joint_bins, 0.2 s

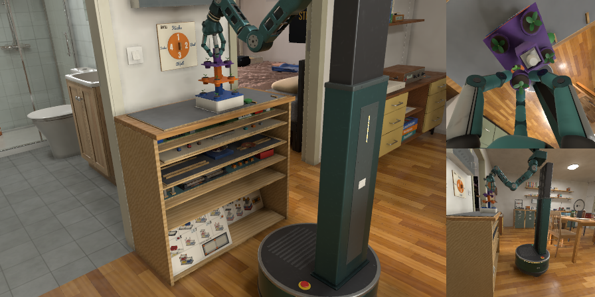R joints -5 40 97 10 -101 159, 590 45 1102, 0 -12 -99, -87 -48 6, 33, tips 0 -26 152, 21 12 152, -21 12 152. Torso joints 774. Base. Camera -772 1154 1307, 72 -59 -37, -65 -76 -4

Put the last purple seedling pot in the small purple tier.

129 124 127 130 134 127 32 128 128 128 129 128 128 128 128 128 128 128 128 128
